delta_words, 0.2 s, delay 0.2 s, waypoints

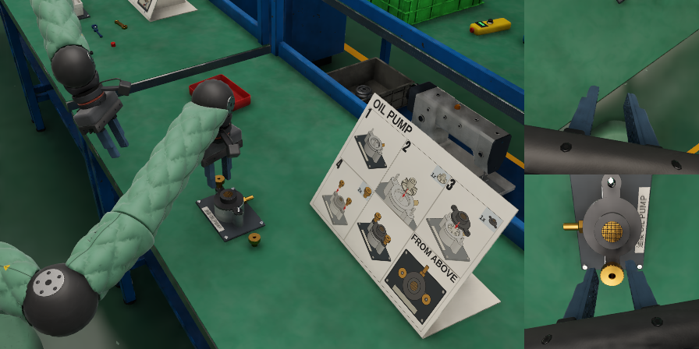R -109 890 1080, 0 100 0, -74 0 -67, 34. L -337 830 1121, 32 94 -10, -31 0 -95, 32. Camera 966, -1 63 78, 100 1 0

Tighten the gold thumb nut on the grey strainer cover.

R up 1 ccw 53 L right 0 tipaway 0
